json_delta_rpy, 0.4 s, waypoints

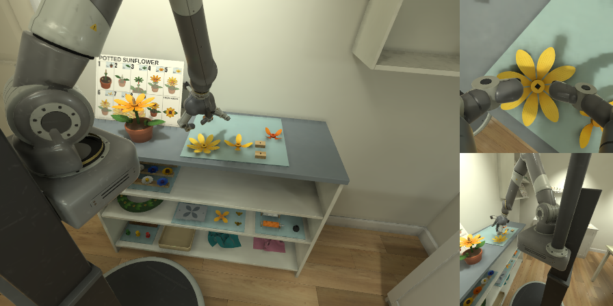R 536 -4 106, 26 25 -93, 87 -49 11, 27, tips 0 -26 158, 30 116 164, 0 24 160, -30 124 157. Base. Camera -149 -453 608, 72 31 -62, 44 -90 5

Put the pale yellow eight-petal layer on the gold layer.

{"arm": {"position": {"x": 4.9, "y": -23.0, "z": -44.2}, "rotation": {"roll": 2.0, "pitch": 2.0, "yaw": 3.8}, "thumb": {"thumb_x": 0.0, "thumb_y": 0.2, "thumb_z": 0.1}, "index": {"index_x": 0.0, "index_y": 7.1, "index_z": -5.5}, "middle": {"middle_x": 0.0, "middle_y": -0.4, "middle_z": -0.1}, "ring": {"ring_x": 0.0, "ring_y": -0.3, "ring_z": -0.1}}}
